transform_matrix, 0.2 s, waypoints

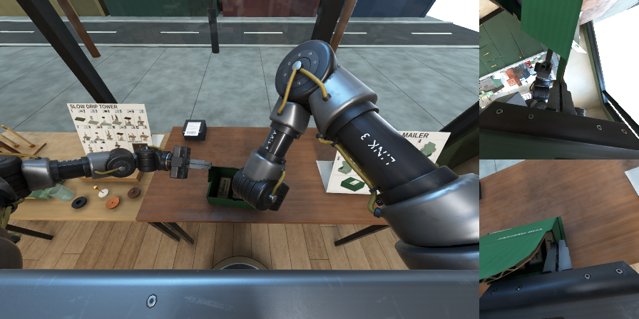R 437 -96 153, 60 -7 -80, -12 -99 0, 2. L 456 112 240, -6 -99 -9, 83 -10 55, 2. Base. Head 0 52. Camera 125 1 697, 62 0 -79, 0 -100 0
right matrix: 0.792 -0.123 0.598 0.437 -0.101 -0.992 -0.071 -0.096 0.602 -0.005 -0.799 0.153; gripper: 0.002
left matrix: 0.558 0.827 -0.064 0.456 0.039 -0.103 -0.994 0.112 -0.829 0.552 -0.090 0.240; gripper: 0.002
base: 0.000 0.000 0.000
head: 0.002 0.906

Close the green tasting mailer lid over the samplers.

right matrix: 0.792 -0.123 0.598 0.438 -0.101 -0.992 -0.071 -0.096 0.602 -0.004 -0.798 0.153; gripper: 0.020
left matrix: 0.558 0.827 -0.064 0.456 0.040 -0.103 -0.994 0.113 -0.829 0.552 -0.090 0.240; gripper: 0.000
